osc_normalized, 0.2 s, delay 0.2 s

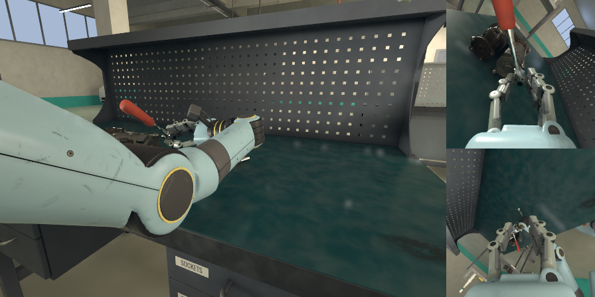R 700 -24 371, 28 40 -87, -69 -55 -47, 34. L 658 440 75, -1 99 -15, 72 11 68, 25. Head 26 16. Camera 166 41 214, 87 42 -27, 44 -90 0

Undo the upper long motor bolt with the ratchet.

[0.000, 0.000, 0.000, 0.000, 0.000, 0.000, 0.35, -0.001, 0.012, -0.007, 0.007, 0.109, 0.000, 0.67, 0.000, 0.000]
